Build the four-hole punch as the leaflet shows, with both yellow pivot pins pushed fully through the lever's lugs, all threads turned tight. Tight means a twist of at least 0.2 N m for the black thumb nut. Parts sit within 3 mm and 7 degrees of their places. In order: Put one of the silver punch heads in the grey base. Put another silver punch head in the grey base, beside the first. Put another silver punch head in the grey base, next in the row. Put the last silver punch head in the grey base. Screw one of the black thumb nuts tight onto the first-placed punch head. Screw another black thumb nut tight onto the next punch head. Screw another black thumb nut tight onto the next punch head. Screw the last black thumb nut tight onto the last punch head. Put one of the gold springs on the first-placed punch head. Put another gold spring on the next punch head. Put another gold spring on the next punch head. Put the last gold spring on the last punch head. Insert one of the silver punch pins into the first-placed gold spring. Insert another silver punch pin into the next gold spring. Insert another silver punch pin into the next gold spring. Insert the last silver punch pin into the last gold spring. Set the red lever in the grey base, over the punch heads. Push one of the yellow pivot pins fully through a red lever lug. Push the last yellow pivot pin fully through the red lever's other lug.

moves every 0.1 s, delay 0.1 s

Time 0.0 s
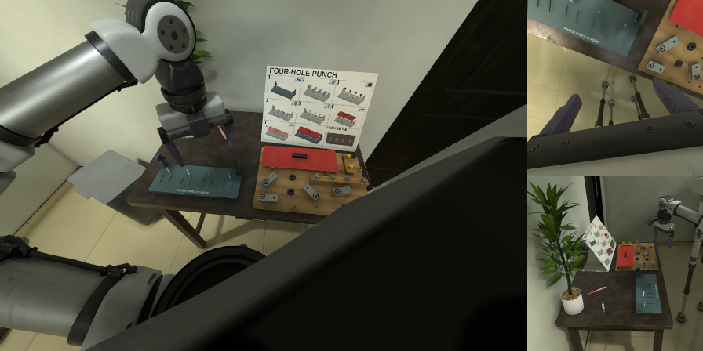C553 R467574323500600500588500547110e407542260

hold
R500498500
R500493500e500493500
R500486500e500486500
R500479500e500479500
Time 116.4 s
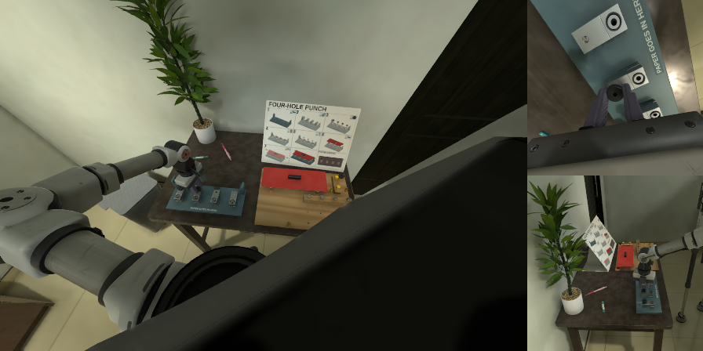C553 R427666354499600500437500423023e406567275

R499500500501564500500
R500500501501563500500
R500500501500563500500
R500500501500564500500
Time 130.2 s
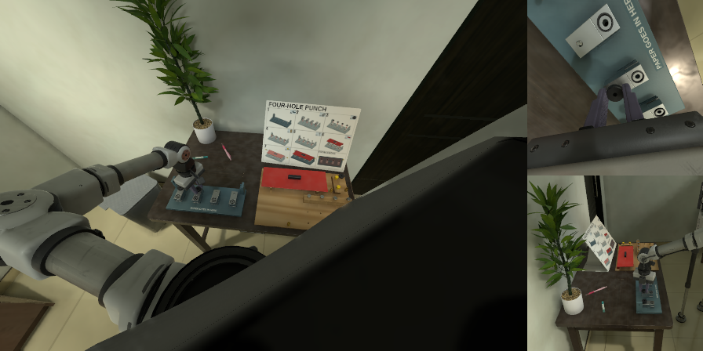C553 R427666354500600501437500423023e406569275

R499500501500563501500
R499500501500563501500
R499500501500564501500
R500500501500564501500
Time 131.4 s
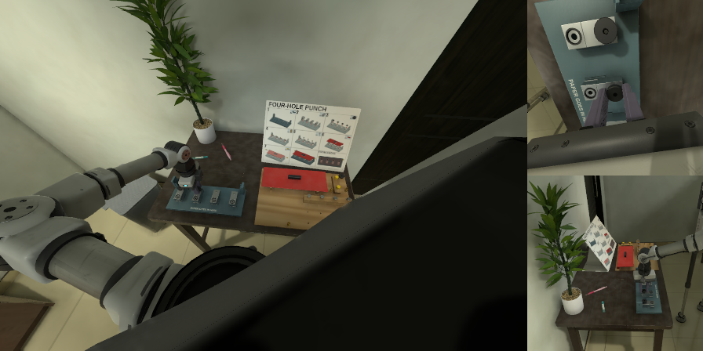C553 R427662354499600500532500595023e406567274

R500500501501564500500
R500500501501564500500
R500500501501559500500
R500500501501551500500
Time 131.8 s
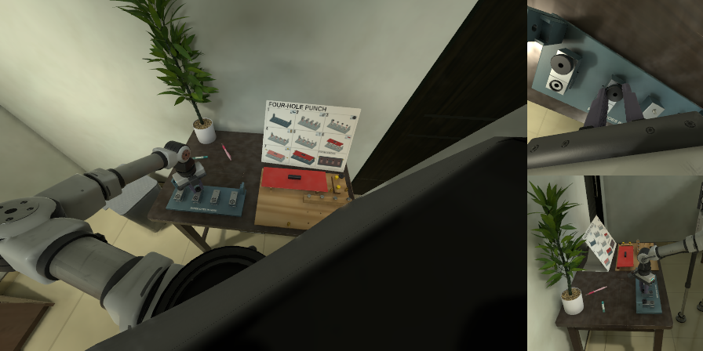C553 R427662355499600500593500536023e406568274

R500500501501536500500
R500500501501518500500
hold
hold
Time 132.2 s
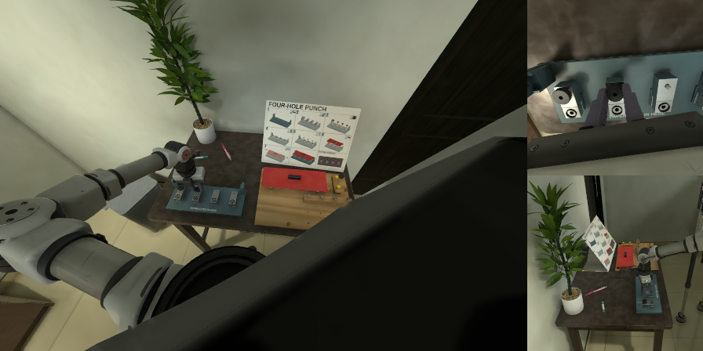C553 R427662355499600500600501504023e406568274

R500500501501499500510
R500500501501499500508
hold
hold
hold
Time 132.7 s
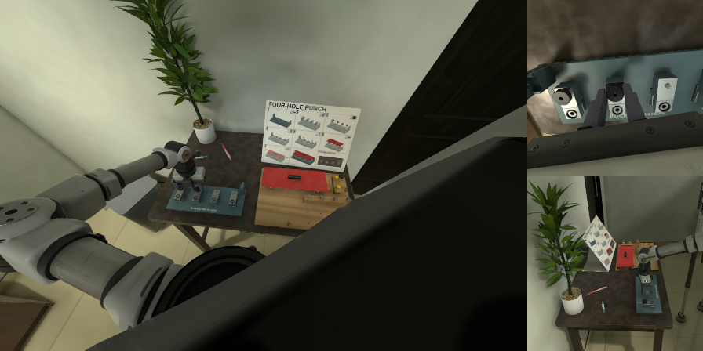C553 R427667355499600501600501504031e405572274

R499500499500500500500
R499500499500497500500
R500500500500483500500
R500500500500467500500
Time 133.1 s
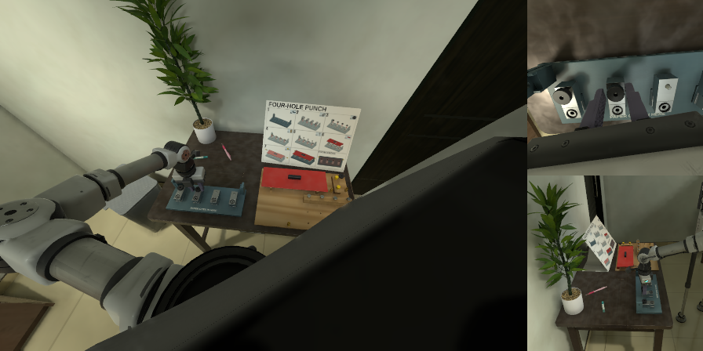C553 R427662355499600501599501513031e406568273

R500500500500452500500
R500500500500442500500
R500500500500438500500
R500500500500437500500
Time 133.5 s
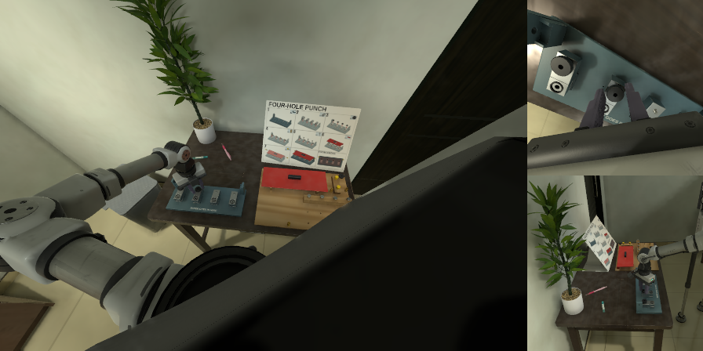C553 R427662355499600501555500584031e406567274

R500500500500436499500e500501500
R500500500500436499500
R500500500500436500500
R500500500500437500500
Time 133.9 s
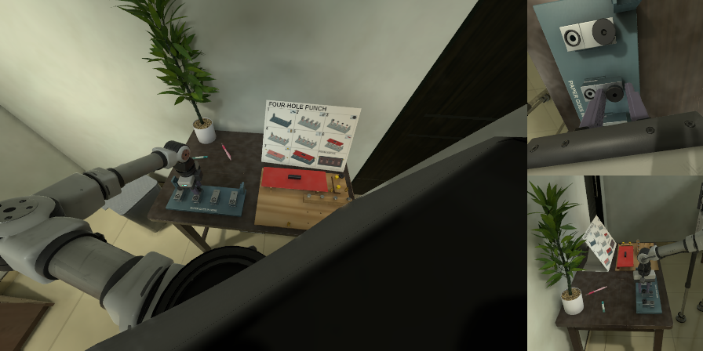C553 R427662355499600501469499595031e406567274

R501500500501437500500
R500500500501436500500
R500500500500436500500e500500500
R500500500500436499500
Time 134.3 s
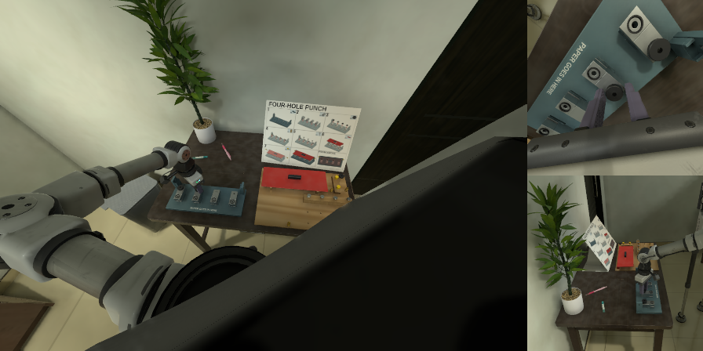C553 R427662355499600501411498546031e406566275

R500500500500437499500
R500500500500437500500
R500500500500436500500
R500500500500436500500
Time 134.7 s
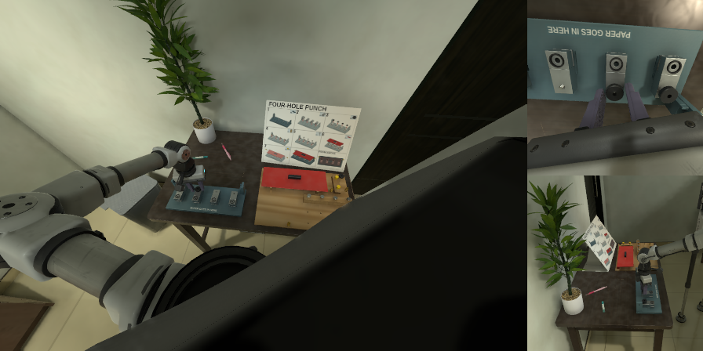C553 R427662355499600501414500449031e406565275

R500500500500436500500
R500500500500437500500
R500500500500437500500
R500500499500436500500e500499500
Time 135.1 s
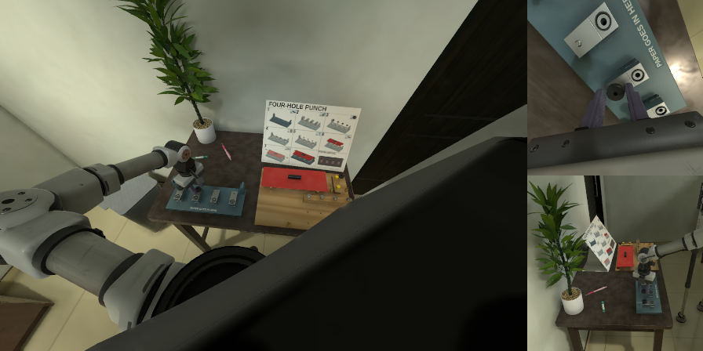C553 R427662355499600501485501401031e407563276

R500500500500436500500
R500500500500438500500
R500500500500445500500
R500500500500455500486
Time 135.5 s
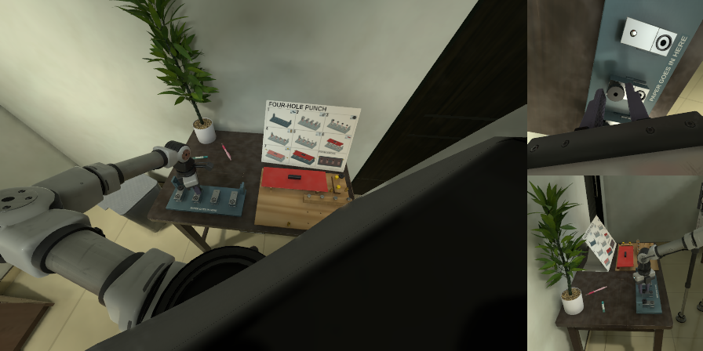C553 R427662355499600501556501417031e407563276

R500500500501473500500
hold
hold
hold
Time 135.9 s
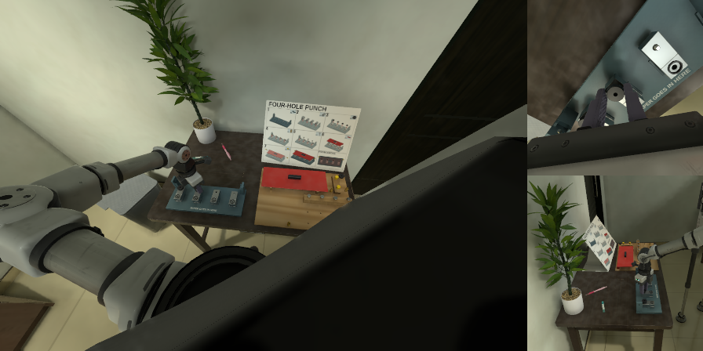C553 R427662354499600501574502432024e407562276

hold
R500500501500503500500
R500500501500516500500
R500500501500533500490
R500500501500549500500
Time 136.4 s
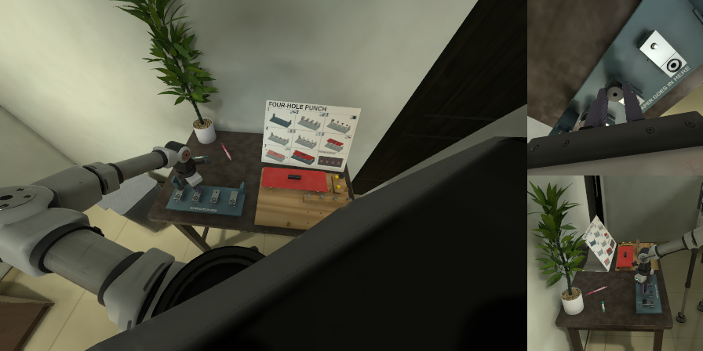C553 R427666354499600501563502423024e406567276

R499500501500558500500
R499500501500563501500
R499500501500564501500
R500500501500564501500
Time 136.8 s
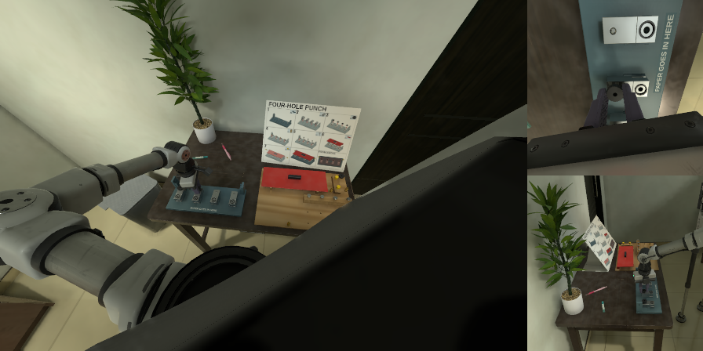C553 R427667354499600501477501403023e406568275

R500500501500564501500
R500500501500565501500
R499500501500565501500
R499500501500564501500
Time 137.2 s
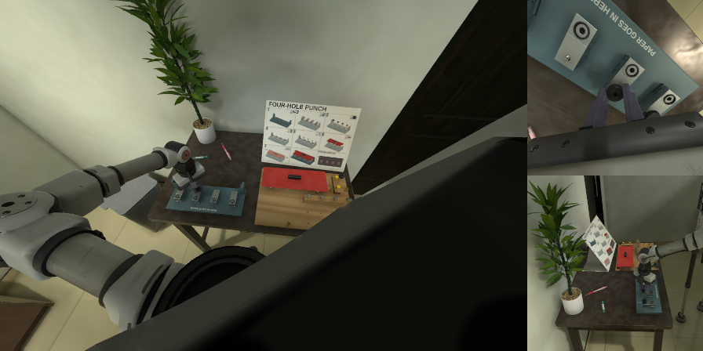C553 R427667354499600501415500447023e406569275

R499500501500564501500
R500500501500564501500
R500500501500565501500
R500500501500565501500
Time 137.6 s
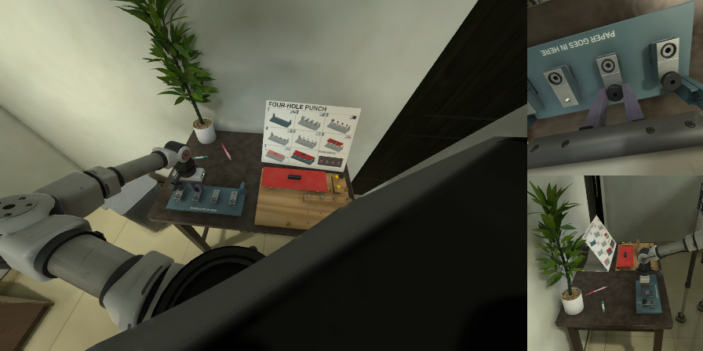C553 R427667354499600501405499532023e406570274

R500500501501564501500
R500500501501564500500
R500500501500564500500
R500500501500564501500
